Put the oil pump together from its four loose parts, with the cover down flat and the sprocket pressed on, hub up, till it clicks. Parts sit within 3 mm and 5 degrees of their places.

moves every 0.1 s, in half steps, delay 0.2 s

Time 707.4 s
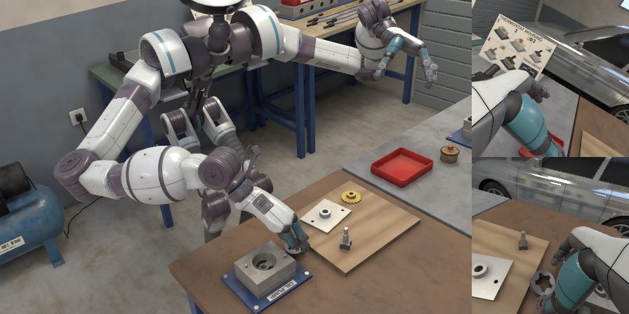C532 R513692455530593519559497420044t521514653i522602655m508554593e374667505 L607637554469561427405488531119t521513652i530370654m506370654e618680685

R506516504
R504512504
R502508502
hold
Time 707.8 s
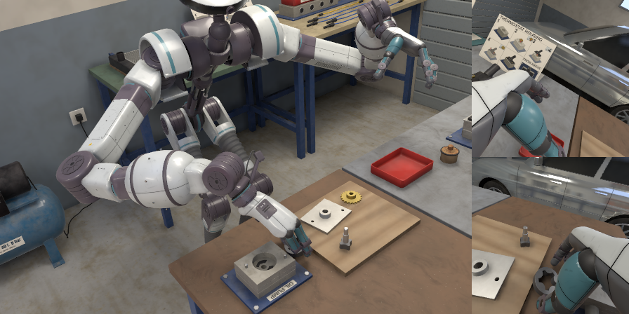C532 R514696455530593519559498420044t521514653i522602655m508554593e375668505 L607637554469561427405488531119t521513652i530370654m506370654e618680685

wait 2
Rt500505500i500497500
Rt500507500i500495500
Rt500506500
Rt500504500i500495500
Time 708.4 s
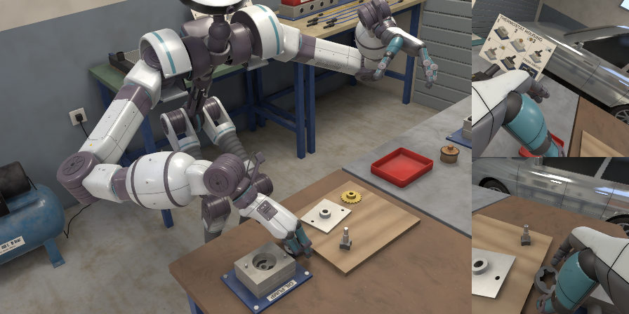C532 R515697455530593519559497420043t521515653i522602655m508554593e375669505 L607637554469561427405488531119t521513652i530370654m506370654e618680685

Rt500503500i500495500
Rt500503500i500495500
Rt500498500i500495500
Rt500502500
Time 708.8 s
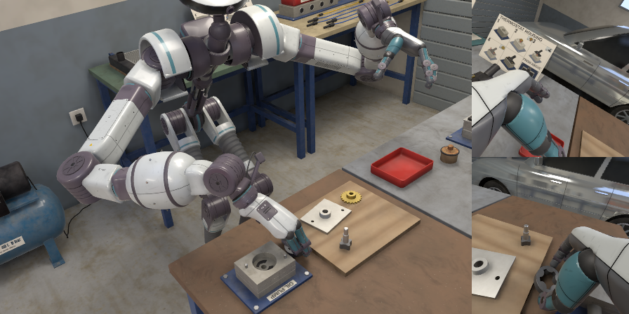C532 R515697456530593519559497420034t521521653i522596655m508554593e375669506 L607637554469561427405488531119t521513652i530370654m506370654e618680685

Rt501510499i501490499m500500497
Rt501518497i502485497m500499496
R500496500t501518497i502484497
R500490500t501520497i502482497m500500496
R500476500498504502500m500500496
